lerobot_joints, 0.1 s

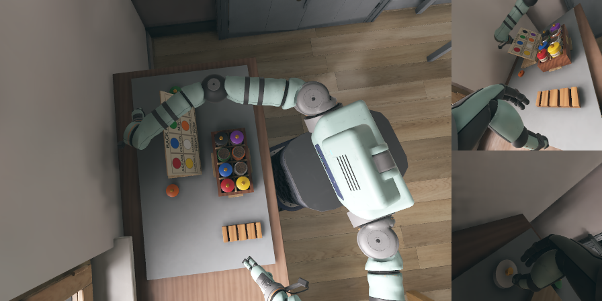R joints 92 54 -72 49 99 -123 151, 671 -431 74, 0 0 -100, -8 -100 0, 24, tips 12 21 105, 17 57 105, 4 58 105. L joints 87 92 -59 124 125 -63 9, 469 201 165, 0 0 -100, -50 87 0, 59, tips 13 -3 105, 18 -75 105, 3 -75 105. Torso joints 140. Base. Camera 469 -70 1105, -5 -13 -99, -93 38 0
{"right_j1.pos": 92.2, "right_j2.pos": 54.0, "right_j3.pos": -72.2, "right_j4.pos": 49.4, "right_j5.pos": 99.3, "right_j6.pos": -122.8, "right_j7.pos": 150.7, "right_grip.pos": 29, "right_thumb_x.pos": 12.2, "right_thumb_y.pos": 21.5, "right_thumb_z.pos": 104.7, "right_index_x.pos": 17.4, "right_index_y.pos": 57.5, "right_index_z.pos": 105.1, "right_middle_x.pos": 3.6, "right_middle_y.pos": 57.8, "right_middle_z.pos": 105.1, "left_j1.pos": 86.5, "left_j2.pos": 92.5, "left_j3.pos": -58.9, "left_j4.pos": 124.1, "left_j5.pos": 125.1, "left_j6.pos": -62.8, "left_j7.pos": 9.0, "left_grip.pos": 74, "left_thumb_x.pos": 12.8, "left_thumb_y.pos": -3.0, "left_thumb_z.pos": 104.5, "left_index_x.pos": 17.5, "left_index_y.pos": -75.3, "left_index_z.pos": 105.4, "left_middle_x.pos": 3.0, "left_middle_y.pos": -74.7, "left_middle_z.pos": 105.3, "t1.pos": 140.2, "forward.pos": 0.0, "left.pos": 0.0, "turn_left.pos": 0.0}

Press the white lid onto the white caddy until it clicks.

{"right_j1.pos": 92.0, "right_j2.pos": 53.6, "right_j3.pos": -72.2, "right_j4.pos": 48.8, "right_j5.pos": 99.0, "right_j6.pos": -122.4, "right_j7.pos": 150.4, "right_grip.pos": 29, "right_thumb_x.pos": 12.2, "right_thumb_y.pos": 21.5, "right_thumb_z.pos": 104.7, "right_index_x.pos": 17.4, "right_index_y.pos": 57.5, "right_index_z.pos": 105.1, "right_middle_x.pos": 3.7, "right_middle_y.pos": 57.9, "right_middle_z.pos": 105.1, "left_j1.pos": 86.5, "left_j2.pos": 92.4, "left_j3.pos": -59.0, "left_j4.pos": 124.0, "left_j5.pos": 125.1, "left_j6.pos": -62.8, "left_j7.pos": 8.9, "left_grip.pos": 74, "left_thumb_x.pos": 13.0, "left_thumb_y.pos": -3.5, "left_thumb_z.pos": 104.5, "left_index_x.pos": 17.5, "left_index_y.pos": -75.2, "left_index_z.pos": 105.4, "left_middle_x.pos": 3.1, "left_middle_y.pos": -74.6, "left_middle_z.pos": 105.3, "t1.pos": 140.3, "forward.pos": 0.0, "left.pos": -0.1, "turn_left.pos": 0.0}
